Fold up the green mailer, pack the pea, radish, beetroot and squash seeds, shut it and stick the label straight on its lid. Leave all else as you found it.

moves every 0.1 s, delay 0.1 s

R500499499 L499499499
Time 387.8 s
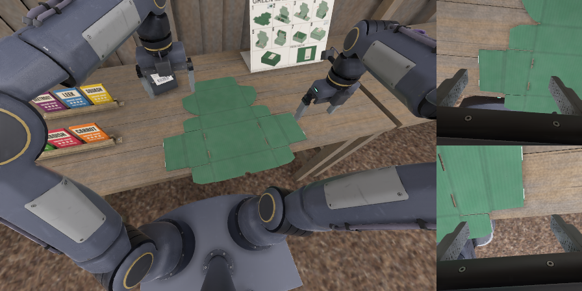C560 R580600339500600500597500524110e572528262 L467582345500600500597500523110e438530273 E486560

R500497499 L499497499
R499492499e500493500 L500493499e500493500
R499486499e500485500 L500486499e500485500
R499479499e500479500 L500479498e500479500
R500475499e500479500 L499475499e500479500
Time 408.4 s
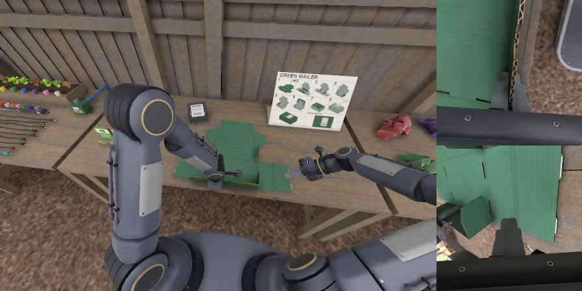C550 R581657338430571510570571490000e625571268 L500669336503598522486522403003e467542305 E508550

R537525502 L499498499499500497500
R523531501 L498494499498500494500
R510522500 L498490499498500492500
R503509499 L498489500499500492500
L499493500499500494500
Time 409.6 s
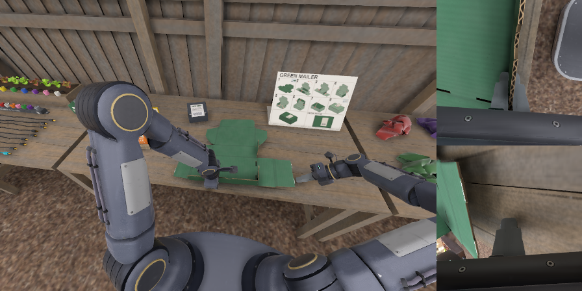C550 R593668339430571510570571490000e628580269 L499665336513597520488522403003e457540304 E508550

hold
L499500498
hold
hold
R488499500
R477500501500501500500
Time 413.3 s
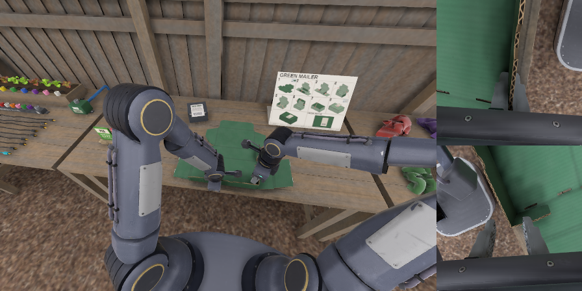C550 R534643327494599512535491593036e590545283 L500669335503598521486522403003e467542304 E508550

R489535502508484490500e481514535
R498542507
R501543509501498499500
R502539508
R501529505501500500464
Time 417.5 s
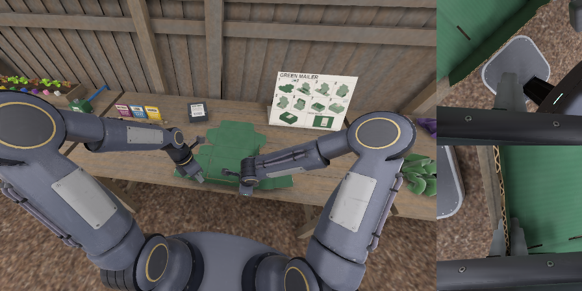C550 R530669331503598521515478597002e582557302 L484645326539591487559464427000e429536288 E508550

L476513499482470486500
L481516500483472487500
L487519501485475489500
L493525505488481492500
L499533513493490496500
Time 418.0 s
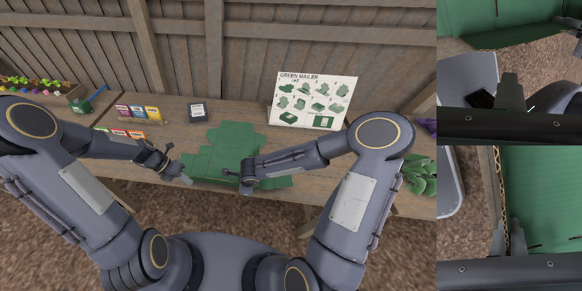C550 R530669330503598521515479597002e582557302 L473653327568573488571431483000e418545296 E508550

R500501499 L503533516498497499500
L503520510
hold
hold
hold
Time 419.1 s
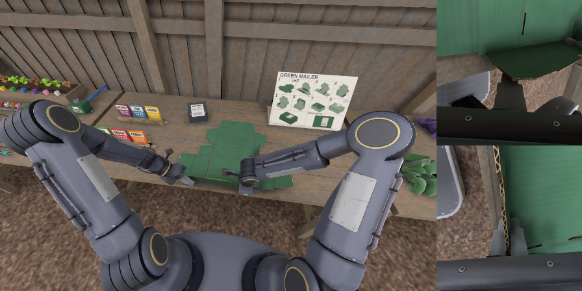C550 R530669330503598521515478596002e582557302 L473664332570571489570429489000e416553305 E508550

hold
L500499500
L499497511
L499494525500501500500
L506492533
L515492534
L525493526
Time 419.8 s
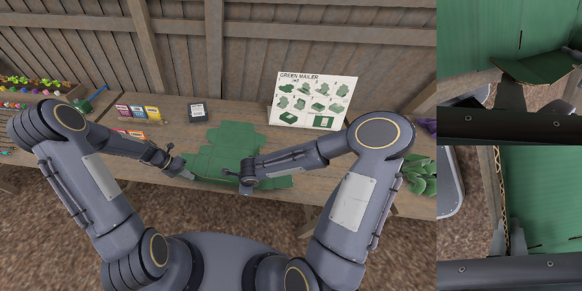C550 R530669331504598521516478596002e582557302 L475661342570571488570429489000e420554309 E508550

L533495517
L537497505
L538498496
L535500484
L530503476e510497503
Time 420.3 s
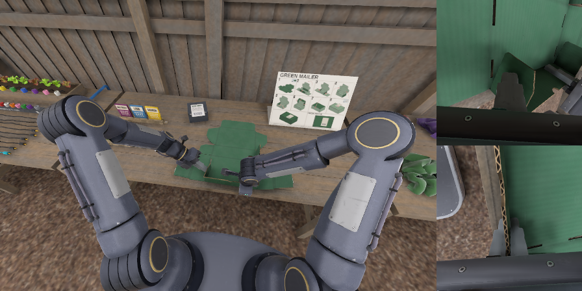C550 R530669330504598521516478596002e582557302 L492660347570571489570429489000e427555314 E508550

L519504476
L510503481
L503501488
hold
hold
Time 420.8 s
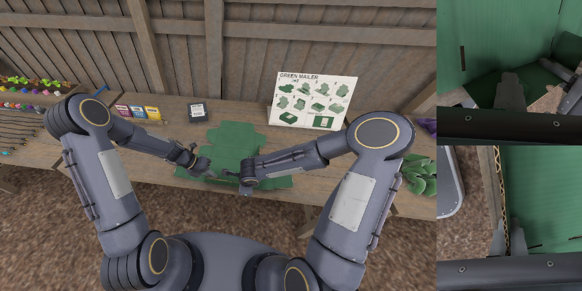C550 R530669330503598521514478597002e582557302 L499662338570571489570429489000e428554314 E508550

hold
L492497513
L482495527
L470495528
L463497519
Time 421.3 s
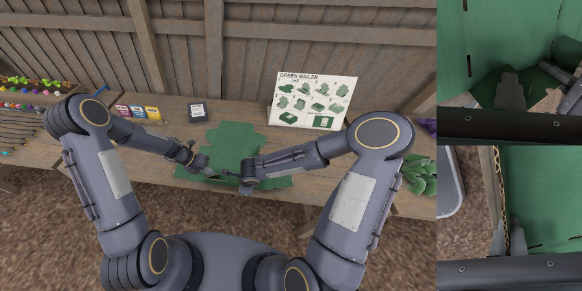C550 R530669330503598521514479597002e582557302 L494660345570571489570429489000e427555314 E508550

L462499507
L466499502
L473495509
L481489523
L487484538
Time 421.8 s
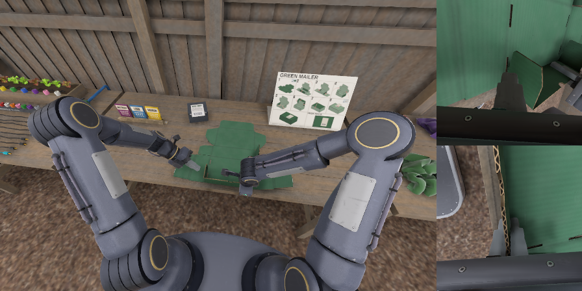C550 R530669330503598521515479597002e582557302 L477659351570571489570429489000e422555312 E508550

L490484547
L490489553
L489497553
L489504552
R500501499500500501500 L490509549
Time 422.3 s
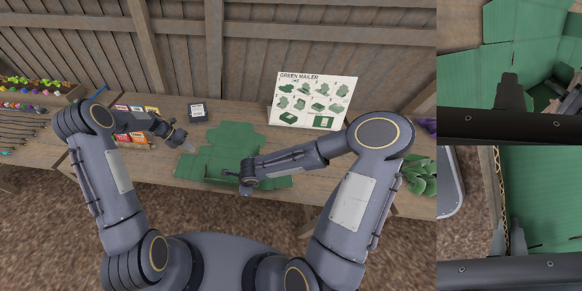C550 R530669330503598521515479597002e582557302 L470654376570571488570429489000e425566323 E508550

R501497499500500504500 L493515534
R501493499501500507500 L497520516
R502489499501500508500 L501525504
R501489499501500508500 L504527500
R501492499501500505500 L512520498
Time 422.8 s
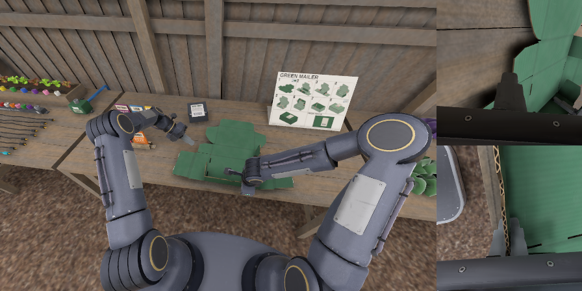C550 R530667330497597522516478596002e586555298 L468662389570571488570429489000e427578330 E508550

L522510496
L530503494
L531498494
L527485495
R499501499 L522473495
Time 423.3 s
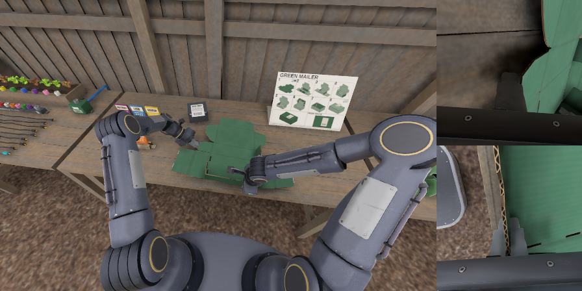C550 R531665330493597523517478596002e588554296 L479668387570571489570429489000e430579331 E508550

R496504501500499499500 L529472493
R496507501499498497500 L535481492
R496509501499498495500e491510515 L540494492
R497510500499498494500 L540504492
L533513493e518507507
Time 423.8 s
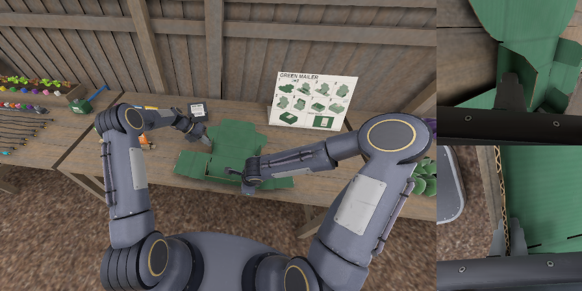C550 R530668330500598522516478596002e583557301 L496659384570571489570430489000e438572330 E508550

L526519495e515511508
L516520497e510513508
L510516498
R499501498 L503509498
hold
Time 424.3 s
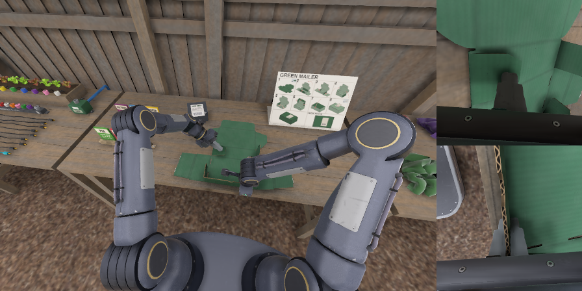C550 R530669330504598522515478596002e582557302 L506667383570571489570429489000e443576333 E508550

hold
hold
L492488500
L481475502500500500540
L467471505500500500540
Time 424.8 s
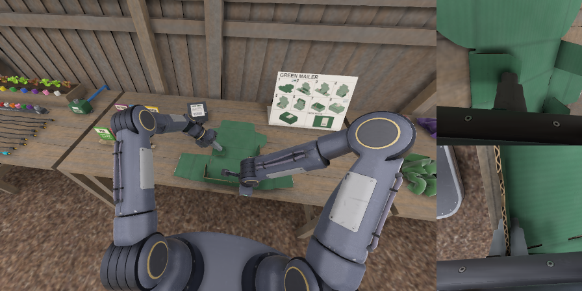C550 R530669330504598522515478596002e582557302 L504664383570571489570429489000e442575332 E508550

L460477505500500500540
L461480506501502501540
L468481504503506502540
L481481502507517505540
L491481500512527509540
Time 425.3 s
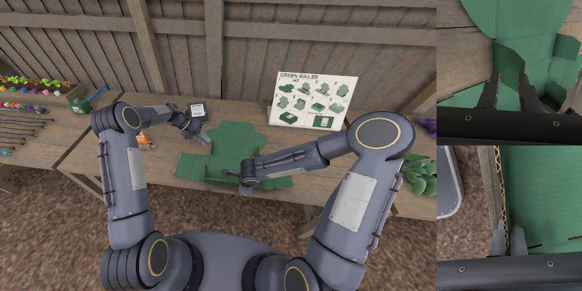C550 R530669330503598522515478596002e582557302 L486653386568572487570431483032e435569328 E508550

L497481499515533511540
L497482498516534511528
L498487498516534511500
L500493498515533511500
L504497498515533511500
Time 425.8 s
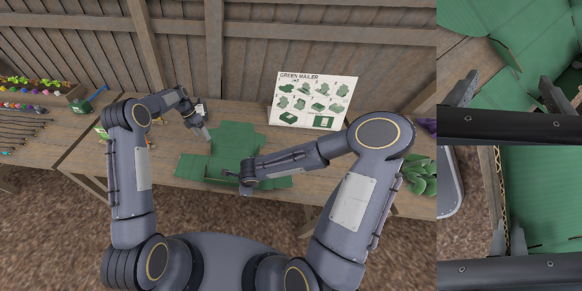C550 R530669330503598522515478596002e582557302 L484645386538590476551459425082e445565328 E508550

L507500498515533511500
L510501497516533511500
L512503497516533512500
L515505497515533511500
L516507497514531510500
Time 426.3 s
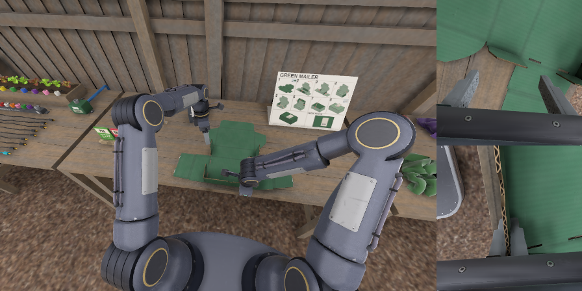C550 R530669330503598522514478596002e582557302 L489646385507599489502489401082e455560324 E508550

L511504497510521507500
L504501498
hold
hold
hold
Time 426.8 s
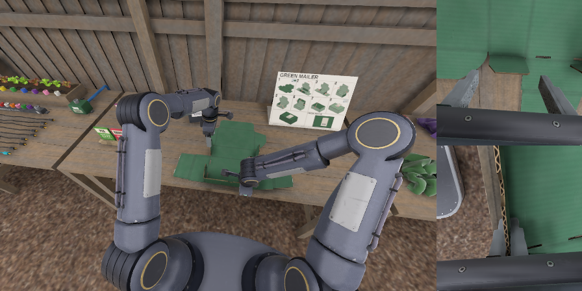C550 R530669330503598522514478596002e582557302 L492648384500600498484497401082e458557322 E508550

hold
R500503499 L500508498
R500506499 L500517496
L499522496500499500500
L499520496
L499513493
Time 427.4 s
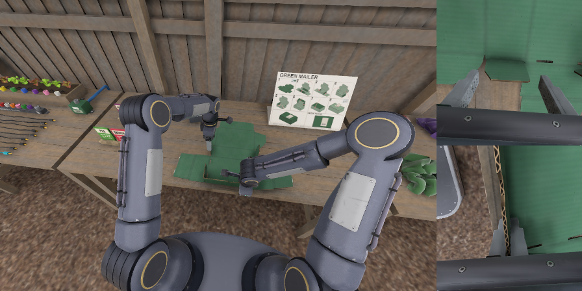C550 R530669330503597522514477596002e582557303 L492656383500600497485497401082e459560325 E508550

L499502490
L498492488
L498487485500500500484
L497486482499500500500
L497488480498500500474
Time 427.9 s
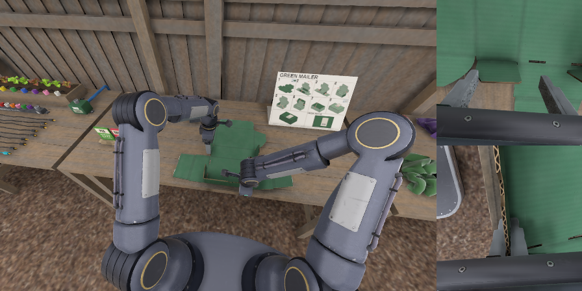C550 R530669330503597522514477596002e582557303 L491652378500600499485499401082e456555320 E508550

L497491478
R500506500498501501500 L498495475498500500474
R500506501493502501500 L498500474e500489489
R501506502488502502500 L497505476e501492491
R501506502485502502500 L498506483e500497496
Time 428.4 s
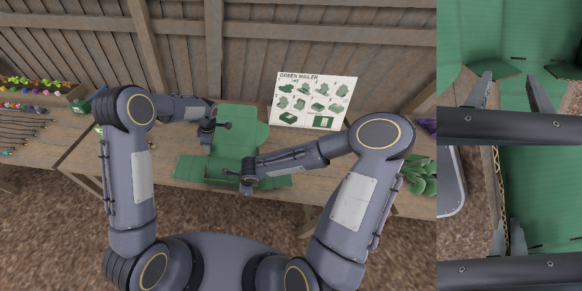C550 R530669331502599514513486598002e584559304 L490648369501600500485500401046e454548314 E508550

R501505502486502502500 L498506490
R500505501491502502500
hold
hold
L497508488498499501463
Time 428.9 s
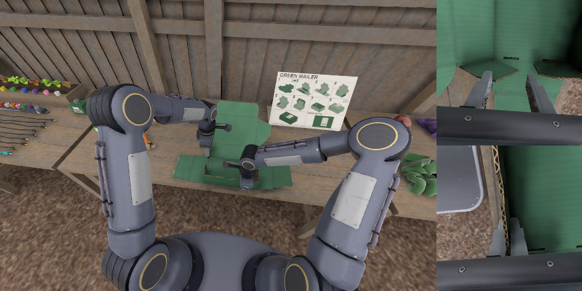C550 R530669331500600501514499599002e587563305 L490648367500600499485499401046e454547313 E508550

L496511481498498501500
L496516478
L497520481
L497521484
L497522487
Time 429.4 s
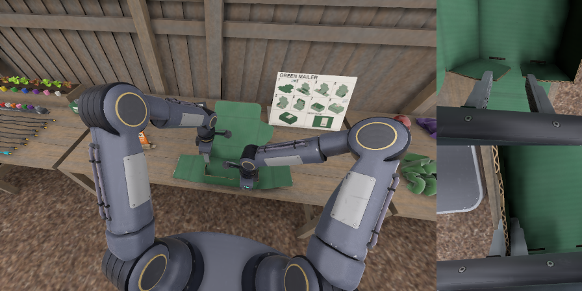C550 R530669332500600502514498599002e587563306 L489651359500600500487500401044e453544310 E508550

R500503500 L497521491
R501500500498501500527 L497520494
hold
L498512499
hold
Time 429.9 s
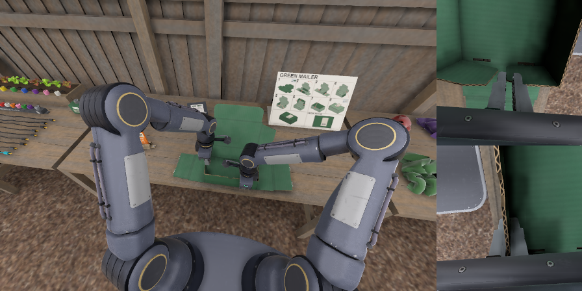C550 R530669331500600498515502599008e587564306 L489655355499600496486496401008e454545310 E508550

L499509501
hold
R500495500
R500476499501499500500
R500455498500499500470
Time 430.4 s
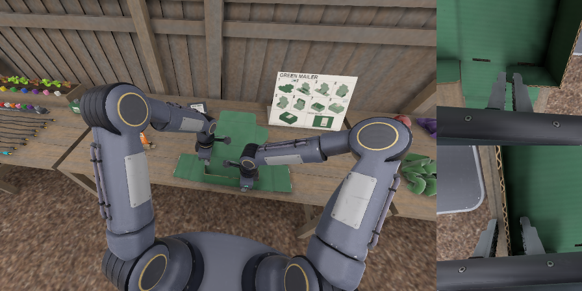C550 R530665331500600500515500599029e587561303 L489655355499600496487496401008e454545310 E508550

R501447499499501501500
R504451500497506503500
R514463500493517508500e522490473
R526472501490528513500e532496469
R539481502488533516500
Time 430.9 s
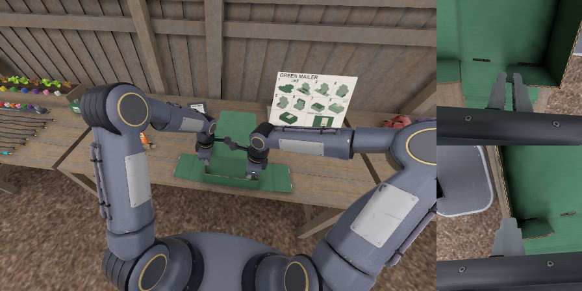C550 R536643331489599493535510593000e596553289 L489655355499600496487496401008e454545311 E508550

R547484503488534516500
R549489503488533516500
R550494504488534516500
R552500504488534516500
R553504504488533515500
